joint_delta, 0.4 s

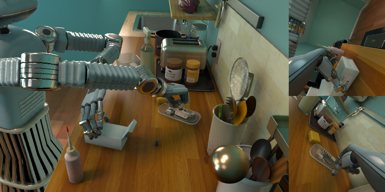R joints 110 37 -106 67 132 -23 -34, 692 77 77, 20 -9 -98, 46 89 2, 9, tips 17 65 127, 16 112 127, 7 69 81, -9 63 71, -21 60 62. L joints 66 57 -60 131 51 -35 -1, 444 -81 56, 50 -14 -86, -2 98 -18, 102, tips 16 -30 127, 25 -148 128, 6 -148 128, -11 -149 122, -28 -152 106. Torso joints 344. Camera 762 -684 612, -21 82 -54, 96 27 3

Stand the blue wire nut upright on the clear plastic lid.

R567629373664524578642498t499501500i500500500m500499500r500500500l501500500 L517586558557540466555501t500500500i500499500m500500500r500500500
